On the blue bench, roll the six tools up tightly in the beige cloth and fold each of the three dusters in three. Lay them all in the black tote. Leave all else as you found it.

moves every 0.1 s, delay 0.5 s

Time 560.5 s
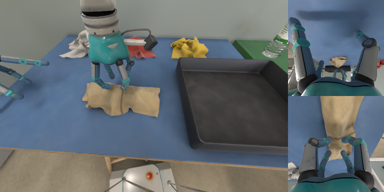C551 R484551306500600500423500436037t500475623i526500623m500525623r474500623e555482307 L412557305546589497442532575110t500562623i593500611m500438623r407500611e364482244 E491552

R512498499500509500500t500496502i504500502m500505502r495500503
R513498499500509500500t500497502i504500502m500504502r495500502
R513497499500510500500
R512498499500512500500
R512499499500513500500
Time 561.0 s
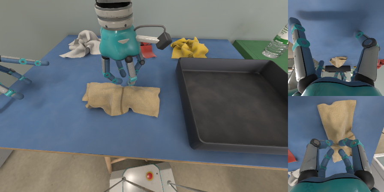C551 R491550306500600500412500452024t500481621i518500621m500518621r483500621e562482308 L412557305546589497442532575110t500562623i593500611m500438623r407500611e364482244 E491552

R513500499500512500500
R513501499501511500500e512498501
R512502499501512500500e511500500
R512502499500512500500
R512502499500512500500
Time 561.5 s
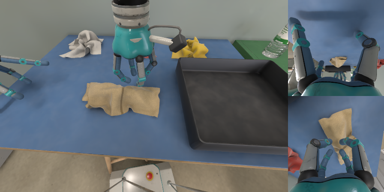C551 R498550306500600500404500471030t500478623i521500623m500522623r479500623e569482308 L412557305546589497442532575110t500562623i593500611m500438623r407500611e364482244 E491552

R510502500500512500500
R507502499500509499500
R505501499500506499500
R503500499500504500500
hold
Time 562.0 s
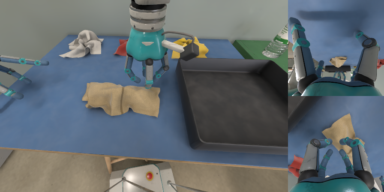C551 R505551305500600500400500493030t500478623i521500623m500522623r479500623e576483308 L412557305546589497442532575110t500562623i593500611m500438623r407500611e364481244 E491552

hold
hold
Rt500498501i504500501m500503501r496500502
Rt500485504i517500504m500515504r480500504
R500498500t500471504i550500500m500532504r459500502
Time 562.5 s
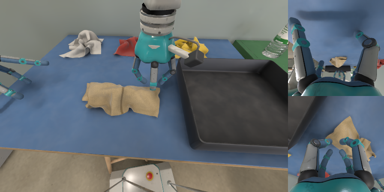C551 R508552305500600500400500507030t500478623i521500623m500522623r479500623e578484308 L412557305546589497442532575110t500562623i593500611m500438623r407500611e364482244 E491552

Rt500460500i558500493m500543500r442500492
Rt500464496i552500485m500535497r450500487
R500499499i534500483m500524496r468500487
Rt500489497m500512497r484500491
Ri510500492r490500493
Ri505500496r492500494
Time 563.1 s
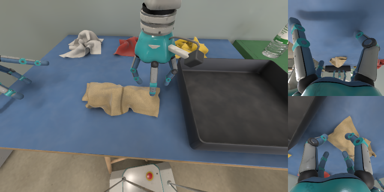C551 R508552305500600500400500507085t500451628i561500627m500549628r443500627e578484308 L412557305546589497442532575110t500562623i593500611m500438623r407500611e364482244 E491552

Rr494500495
Rt500510500m500492500
Rt500513500m500488500
Rt500511500
Rt500508499m500491499
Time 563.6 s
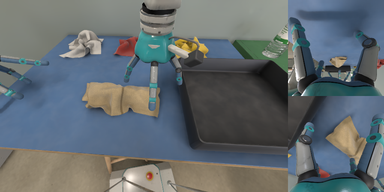C551 R508552305500600500400500507126t500427623i596500609m500573623r406500611e578484308 L412557305546589497442532575110t500562623i593500611m500438623r407500611e364482244 E491552

Rt500506500m500490500
Rt500505500m500489500
Rt500505500m500489500
Rt500506500m500489500
Rt500507500m500489500
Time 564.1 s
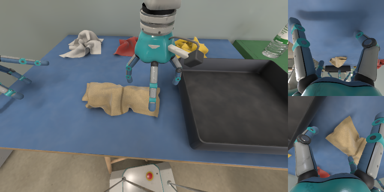C551 R508552305500600500400500507106t500441623i597500608m500560624r404500608e578484308 L412557305546589497442532575110t500562623i593500611m500438623r407500611e364482244 E491552

Rt500508500m500488500
Rt500508500m500488500
Rt500507500m500487500
Rt500510500m500487500
Rt500512500m500487500
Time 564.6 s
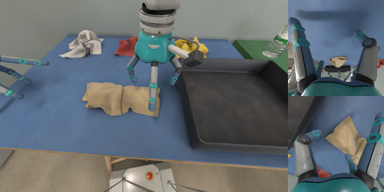C551 R508552305500600500400500507078t500451623i597500608m500542624r404500608e578484308 L412557305546589497442532575110t500562623i593500611m500438623r407500611e364482244 E491552

Rt500512500m500494500
Rt500512500m500493500
Rt500512500m500496499
Rt500504499i499500501m500491497r501500501
Rt500503500m500499500r499500500
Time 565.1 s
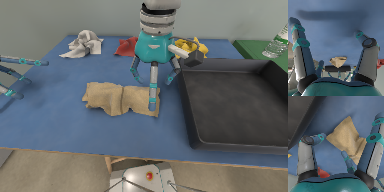C551 R508552305500600500400500507045t500466623i597500608m500525624r404500608e578484308 L412557305546589497442532575110t500562623i593500611m500438623r407500611e364482244 E491552

Rt500504499m500495499r500500501
Rt500510496i497500503m500489495r504500503
Rt500501499i500500499m500499499r501500500
Rt500499501m500505501r499500499
Rm500508503
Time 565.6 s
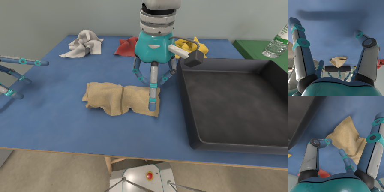C551 R508552305500600500400500507027t500477623i596500609m500517622r404500608e578484308 L412557305546589497442532575110t500562623i593500611m500438623r407500611e364482244 E491552

Ri503500497
Ri503500497m500499500 L500498499501502500500t500489500i503500497m500509500
R500499498t500505498i502500498m500492497r502500502 L501497499502505501500t500486500m500513500
R501499496500501500500t500502499i503500497m500497499r500500501 L503495499504509503500m500512500
R501499495t500500501i502500498m500502501 L505493498506514504500m500512500
